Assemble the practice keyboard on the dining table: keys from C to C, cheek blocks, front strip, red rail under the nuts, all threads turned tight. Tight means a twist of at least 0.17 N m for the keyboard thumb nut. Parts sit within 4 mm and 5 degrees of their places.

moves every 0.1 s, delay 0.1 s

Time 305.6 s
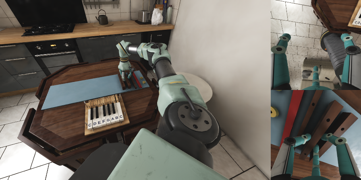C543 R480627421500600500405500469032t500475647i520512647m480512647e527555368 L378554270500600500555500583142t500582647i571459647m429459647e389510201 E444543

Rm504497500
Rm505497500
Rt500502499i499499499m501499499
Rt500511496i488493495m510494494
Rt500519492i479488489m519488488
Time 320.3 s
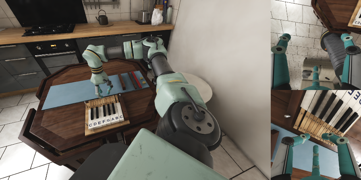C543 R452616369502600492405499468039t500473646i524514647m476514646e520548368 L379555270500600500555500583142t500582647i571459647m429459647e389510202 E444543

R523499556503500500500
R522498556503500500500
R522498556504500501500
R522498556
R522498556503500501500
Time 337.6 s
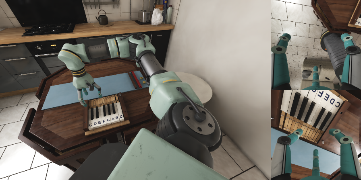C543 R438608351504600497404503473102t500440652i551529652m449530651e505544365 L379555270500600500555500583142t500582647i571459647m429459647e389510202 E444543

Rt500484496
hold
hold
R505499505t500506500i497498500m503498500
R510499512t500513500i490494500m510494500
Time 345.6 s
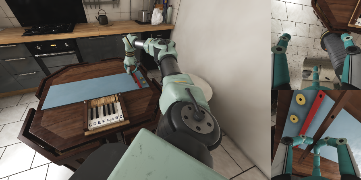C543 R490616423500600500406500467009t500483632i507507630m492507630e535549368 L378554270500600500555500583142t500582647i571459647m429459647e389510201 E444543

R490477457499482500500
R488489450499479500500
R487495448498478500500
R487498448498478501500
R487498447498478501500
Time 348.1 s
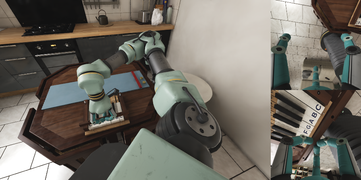C543 R465615319503600494531493405009t500483632i507507630m492507630e516543367 L378554270500600500555500583142t500582647i571459647m429459647e390510202 E444543

R500517499500500501500
R500509499
R500503499
hold
hold
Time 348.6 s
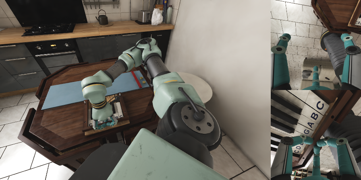C543 R465624318503600494531493405009t500483632i507507630m492507630e514549368 L378554270500600500555500583142t500582647i571459647m429459647e389510202 E444543

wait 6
R501499500
hold
hold
R500499499
hold
hold
R500500499
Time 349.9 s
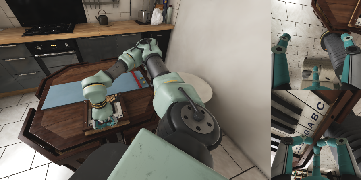C543 R465624319503600494531493405009t500483632i507507630m492507630e514549368 L378554270500600500555500583142t500582647i571459647m429459647e389510202 E444543

R500501499499499501500
R500502499
R501502499
R501502499
R501503499
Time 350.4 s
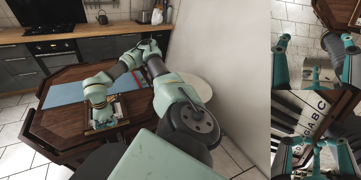C543 R465626319502600493532492406009t500483632i507507630m492507630e515550368 L378554270500600500555500583142t500582647i571459647m429459647e389510202 E444543

R500503498
R500504498
hold
hold
hold
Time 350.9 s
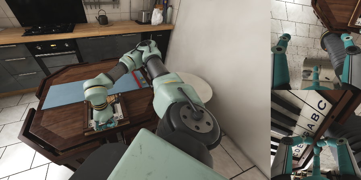C543 R465627319502600493532492406009t500483632i507507630m492507630e515551368 L378554270500600500555500583142t500582647i571459647m429459647e389510202 E444543

hold
Rt500506497i498496498m502496498
Rt500501498i504499500m496499500
R500499499t500495500i510503502m490503502
Rt500494501i512504503m488504503
Rt500494501i511504503m490504503
Rt500497500i505502501m495502501
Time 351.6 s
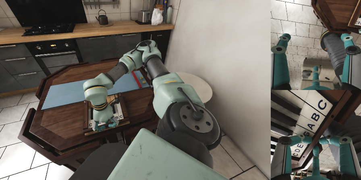C543 R465628319502600493532492406025t500479633i517510632m483510632e515551368 L378554270500600500555500583142t500582647i571459647m429459647e389510202 E444543

Rt500499500
hold
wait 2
R501498499
R501497499
R501495500505500501500
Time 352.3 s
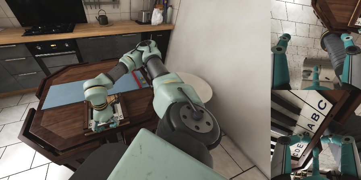C543 R465627319502600493532492406030t500477633i520511633m480511632e515551368 L378554270500600500555500583142t500582647i571459647m429459647e389510202 E444543

R500493500512500504500
R499492503518500505500
R497492508520500506500
R497495510517500505500
R498500507510500503500
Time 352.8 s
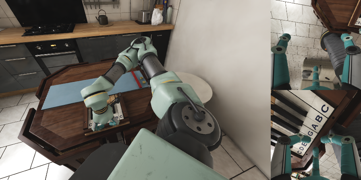C543 R464625322495599514532515406030t500477633i520511633m480511632e509548367 L378554270500600500555500583142t500582647i571459647m429459647e389510202 E444543

R500504502
R501506500
R501506499
R500506499
R500505499
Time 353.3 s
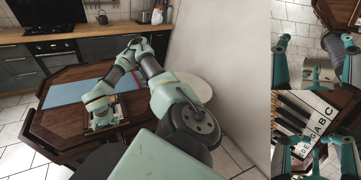C543 R463627323494598519531520407030t500477633i520511633m480511632e506548366 L378554270500600500555500583142t500582647i571459647m429459647e389510202 E444543

R500504499
R501503499
hold
R501502499i500501501m500501501
hold
hold
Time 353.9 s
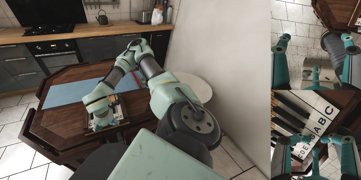C543 R463629323494598519531520407030t500477633i520510632m480511632e505549366 L378554270500600500555500583142t500582647i571459647m429459647e389510202 E444543

Ri500502502
Rm500502502
R501502500
Ri500503502
hold
R501498500i500503502m500503502
R501491501e501491500
R504482507500503501500t500494500i506506502m494506502
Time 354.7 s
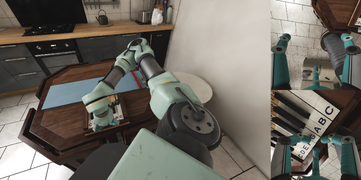C543 R463628323494598519531520407030t500477633i520512633m480512633e506549366 L378554270500600500555500583142t500582647i571459647m429459647e389510202 E444543

R507472517500508501500i506503500m494503500
R512473530499513501500i504501499m496501499
R515481541498518501500
R517492548497520501500m500499499
R517497551497522501500
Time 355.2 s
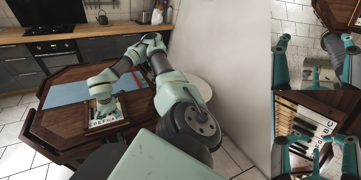C543 R467620335496598518515519403042t500471633i525515633m475515633e519544368 L378555270500600500555500583142t500582647i571459647m429459647e389510202 E444543

R517498551498522502500
R517498551498522502500
R518498550498521502500
R518498551498521501500e527503495
R517498551498521501500e523502496
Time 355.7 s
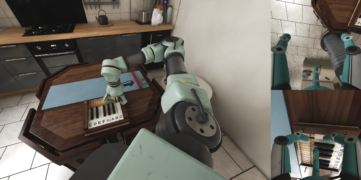C543 R475620358499599514481514403042t500471633i525515633m475515633e541548367 L378555270500600500555500583142t500582647i571459647m429459647e389510202 E444543

R517498551498522501500e518502496
R517497550498522502500
R518499550498521501500
R517498550498521501500
R517498550498521501500
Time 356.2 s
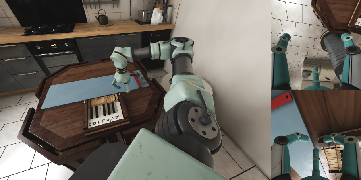C543 R483618382501600510449509415042t500471633i525515633m475515633e551548365 L378553270500600500555500583142t500582647i571459647m429459647e390509202 E444543

R517498550498522502500
R518498550498522502500
R518498551498521502500
R517498550498521501500
R517498550498521501500
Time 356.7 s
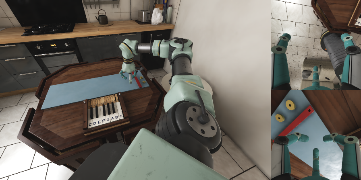C543 R490618406501600505423504436042t500471633i525515633m475515633e550549366 L378553270500600500555500583142t500582647i571459647m429459647e389509202 E444543

R517498550498522501500
R517501548498521501500
R515508542499518501500
R512514531499513501500
R508518518500508501500
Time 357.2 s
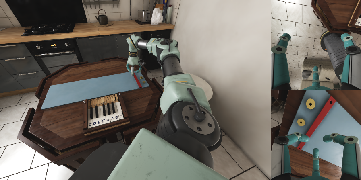C543 R497620427500600500407500463042t500471633i525515633m475514633e537550368 L378553270500600500555500583142t500582647i571459647m429459647e390509201 E444543

R504516507
R502510501
R500504499
hold
hold
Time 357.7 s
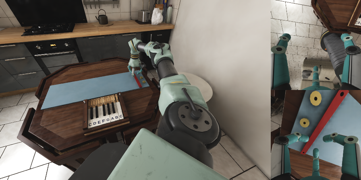C543 R498626431499600500405499468042t500471633i525515633m475514633e530555368 L378553270500600500555500583142t500582647i571459647m429459647e389509201 E444543

hold
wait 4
R501497497
hold
R501497497
hold
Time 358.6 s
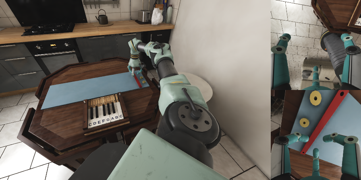C543 R498626431499600500405500468042t500471633i525515633m475514633e531555368 L378553270500600500555500583142t500582647i571459647m429459647e390509201 E444543

hold
R500502497
R500506497500500499500
R500513497
R500517498
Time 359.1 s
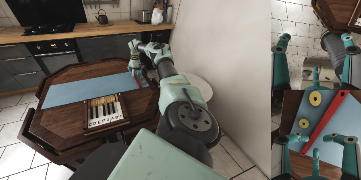C543 R498628431500600500405500468042t500471633i525515633m475514633e531555368 L378553270500600500555500583142t500582647i571459647m429459647e390509201 E444543

R501516498500501500500
R501512498
R501506498
hold
hold
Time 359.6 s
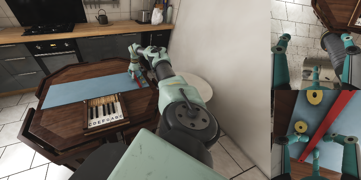C543 R498634431500600500405500469042t500471633i525515633m475514632e529559368 L378553270500600500555500583142t500582647i571459647m429459647e390509201 E444543

Rt500505500i497497500m503498500
Rt500506500i496497500m504497500
Ri496497500
Rt500503500i496498500m504498500
Rt500503500i496498500m504498500
Rt500503500i496498500m504498500
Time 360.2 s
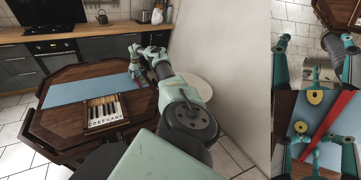C543 R498634431500600500405500469031t500476633i521512633m479512632e528559368 L378553270500600500555500583142t500582647i571459647m429459647e390509201 E444543

Rt500498500i498499500m504497500
Ri501500500m504497500
Rm504497500
Rt500503499i497498499m501499499
Rt500507497i493496496m503498497
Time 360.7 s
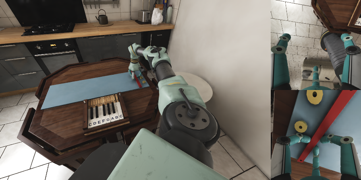C543 R498634431500600500405500469027t500475633i519511633m485509633e528559368 L378553270500600500555500583142t500582647i571459647m429459647e390509202 E444543

Rt500509496i490494494m506496495
Ri493495495
Rt500508497i495494497m506494496
Ri497494498
Rm503493497
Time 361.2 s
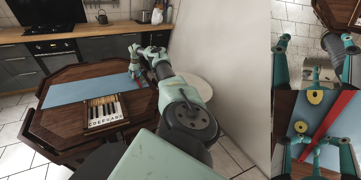C543 R498634431500600500405500469019t500478633i512510630m488509631e528559368 L378553270500600500555500583142t500582647i571459647m429459647e390509201 E444543

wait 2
R500496498t500508496i498493498m502493497
R500492498
R500485497
R499477496500499500500
R495463490500495500500
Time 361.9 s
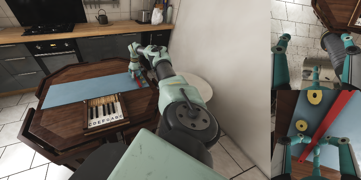C543 R498631431500600500405500468019t500478633i512509631m488509631e529558368 L378553270500600500555500583142t500582647i571459647m429459647e390509201 E444543

R490452483500490500500t500508495i499493497m501492497
R483453473500485500500
R478464466500481500500
R475479462499478500500i500493497
R474488462499477500500
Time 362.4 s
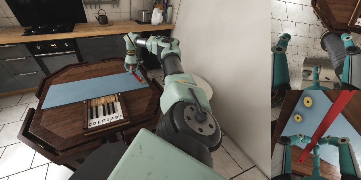C543 R491614421500600500413500450019t500477633i512509631m488509631e537548368 L378553270500600500555500583142t500582647i571459647m429459647e389509202 E444543

R475495462499477500500
R474497462499477501500i501493498m500492498
R474498462499477501500
R474498462499477501500
R474498462499477500500
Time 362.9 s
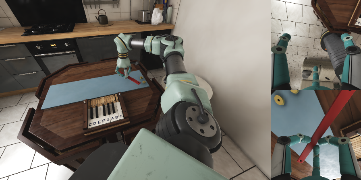C543 R480613404500600499437499422019t500477633i512509631m488509631e540547367 L378553270500600500555500583142t500582647i571459647m429459647e390509202 E444543

R474498462499477500500t500508496i495496496m505496496
R474498462499477500500
R475499462499478500500e483494501
R475499462499478500500
R475498462499478500500
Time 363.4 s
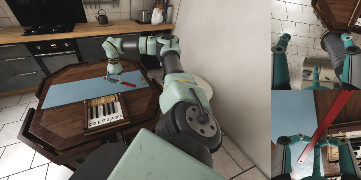C543 R468613387501600498469498405017t500477632i509509630m491509630e536545368 L378553270500600500555500583142t500582647i571459647m429459647e390509202 E444543

R474498462499477501500
R474498462499477501500
R474499462499477501500
R474498462499477500500
R475498462499477500500
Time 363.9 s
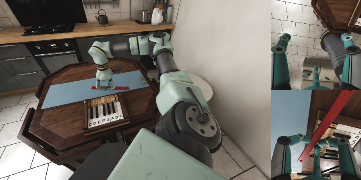C543 R456613370501600497504497400016t500477633i509509630m492509630e527543368 L378553270500600500555500583142t500582647i571459647m429459647e390509202 E444543

R476499464499479500500
R482503472499484501500
R488506481500489501500
R495506491
R498505496500498500500
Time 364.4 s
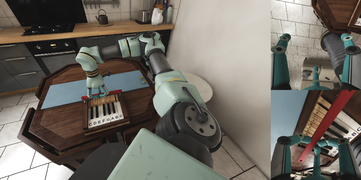C543 R448614358502600497531496405016t500477633i509509630m492509630e517543367 L378553270500600500555500583142t500582647i571459647m429459647e390509202 E444543

hold
hold
hold
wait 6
R500499500
hold
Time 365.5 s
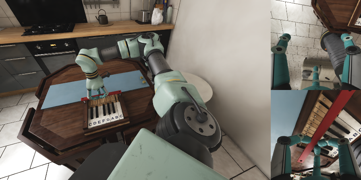C543 R447616358502600496532496405016t500477633i509509630m492509630e516544367 L378553270500600500555500583142t500582647i571459647m429459647e390509202 E444543

hold
hold
R501498499499500499500
R501499499498500498500
R501500499
R501502498
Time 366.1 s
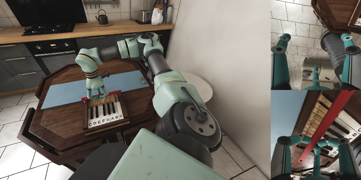C543 R448616358503600495531494405016t500477633i509509630m492509630e515544367 L378553270500600500555500583142t500582647i571459647m429459647e390509202 E444543

R501503498
R500503498
R500503499
R500503499
R501503499
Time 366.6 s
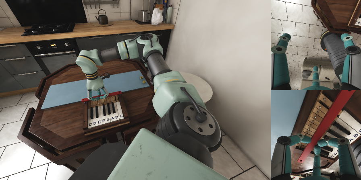C543 R448618358503600494531494405016t500477633i509509630m492509630e515545367 L378553270500600500555500583142t500582647i571459647m429459647e390509202 E444543

R501503499
hold
hold
hold
R500501499500500499500
R500504499499500499500
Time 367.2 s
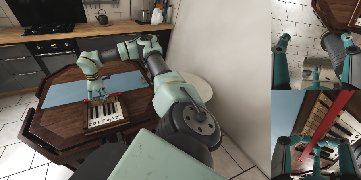C543 R448619358504600494531493405016t500477633i509509630m492509630e515546367 L378553270500600500555500583142t500582647i571459647m429459647e390509202 E444543

R500507499
R501507499
R501507499
R501506499i499496498m501496498
Rt500505498i502498500m498498500
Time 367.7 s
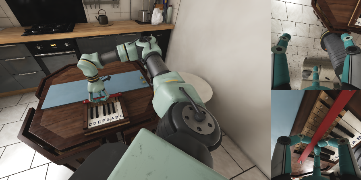C543 R448622358504600493531492405015t500478632i508510629m492510629e514547367 L378553270500600500555500583142t500582647i571459647m429459647e390509202 E444543

Rt500499500i509502503m491502503
Rt500496501i513504503m487505503
Rt500495501i512504503m487504503
Ri508502502m490502502
Rt500499500m496500501
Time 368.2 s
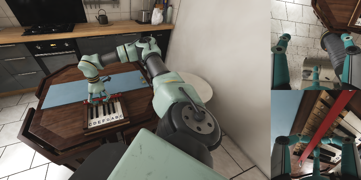C543 R448624358505600493531492405034t500474633i521513632m480514632e514548367 L378553270500600500555500583142t500582647i571459647m429459647e390509202 E444543

Ri501499500m499499500
hold
R500498499
R500497498
hold
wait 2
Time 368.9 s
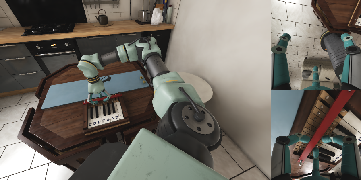C543 R448623358504600493531492405036t500474632i523513633m477513633e514548367 L378553270500600500555500583142t500582647i571459647m429459647e390509202 E444543

R502491501
R506485503500498500500t500501500i499500500
R517483512501495501500t500503499i496498498m504498498
R529488521501491501500t500501500i499500500m501500500
R541493531501488501500e538494502
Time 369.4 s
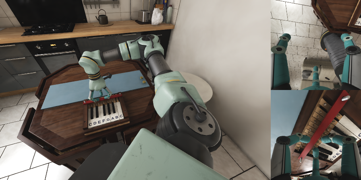C543 R451619361504600494535493407033t500475632i521512632m479512632e517546368 L379553270500600500555500583142t500582647i571459647m429459647e390509202 E444543

R547497536501486501500
R550498538501485501500
R551499539501484501500
R551498539501484501500
R550498538501484501500
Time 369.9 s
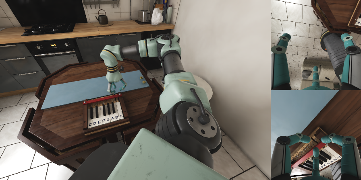C543 R472619378503600496555495417034t500475632i521513632m478513632e536545368 L378553270500600500555500583142t500582647i571459647m429459647e390509202 E444543

R550498539502485501500
R551499538502484501500
R551498539502484501500
R551498539501484501500
R550498539501484501500
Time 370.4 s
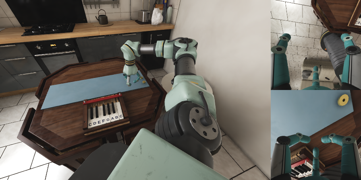C543 R495618396502600498574498433034t500475632i521513632m478513632e554548364 L378553270500600500555500583142t500582647i571459647m429459647e389509202 E444543

R549499538501484501500
R545503534502486501500
R538507527502488501500
R525512517
R512515508501496500500
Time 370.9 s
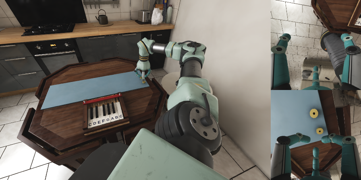C543 R515621412500600500587500451034t500475632i521513632m478513632e563551361 L378553270500600500555500583142t500582647i571459647m429459647e389509202 E444543

R503512502
R500507500
R500501499
hold
hold
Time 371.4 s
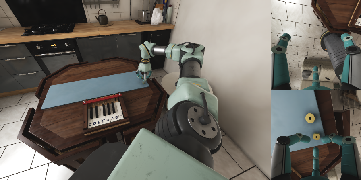C543 R517625414500600500588500452034t500475632i521513632m478513632e563552362 L378553270500600500555500583142t500582647i571459647m429459647e389510202 E444543

R501502499500499500500
R501507499
R502514499500498500500
R502518499500498500500
R502518499
R501513499
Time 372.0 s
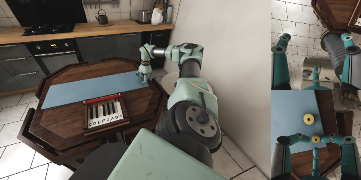C543 R517630414500600500589500454034t500475632i521513632m478513632e562553362 L378553270500600500555500583142t500582647i571459647m429459647e389509202 E444543

R501506499
hold
hold
Rt500503500i497498500m503498500
Rt500504500i496497500m504497500
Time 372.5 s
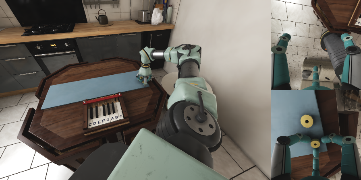C543 R517634414500600500589500455034t500475632i521513632m478513632e561554362 L378553270500600500555500583142t500582647i571459647m429459647e389509202 E444543

Rt500504500i496497500
Rt500503500i496497500m504497500
Rt500503500i496498500m504498500
Rt500503500i496498500m504498500
Rt500499500i499500500m501500500
Rt500502498i495497496m505497496
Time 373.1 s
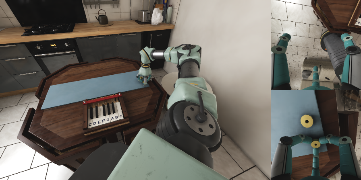C543 R517634414500600500589500454021t500481633i516509633m484509633e561554362 L378553270500600500555500583142t500582647i571459647m429459647e389509202 E444543

Rt500506496i490495493m510495493
Rt500509495i488493491m512493491
hold
Rt500507496m511494493
Ri489495493
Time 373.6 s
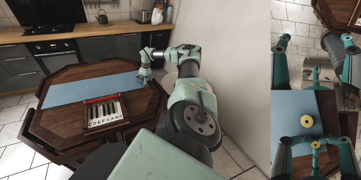C543 R517634414500600500589500454018t500482632i515507631m485508631e561554362 L378553270500600500555500583142t500582647i571459647m429459647e389509202 E444543

hold
hold
R500496499
R500492498500498500500
R500486498500489500500
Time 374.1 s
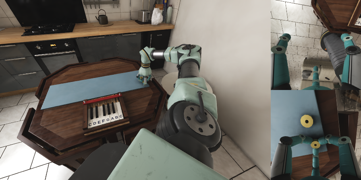C543 R517634414500600500589500455018t500482632i514507631m485508631e561554362 L378553270500600500555500583142t500582647i571459647m429459647e389509202 E444543

R499478497500477500500
R494464492500462500500
R487453485500452500500
R477453474500446500500
R469462465500444500500e498490500
